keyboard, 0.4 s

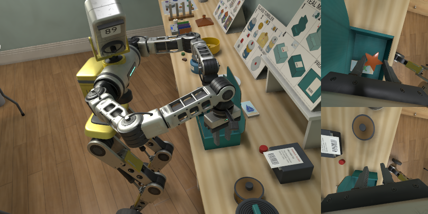R 118 694 674, 0 100 0, -90 0 -44, 34. L 116 766 897, 0 98 -20, -100 -1 -5, 48. Base. Camera 889, -8 61 79, 99 14 0

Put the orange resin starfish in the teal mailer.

R> s1 L> d10 f8 s20 q1 x10
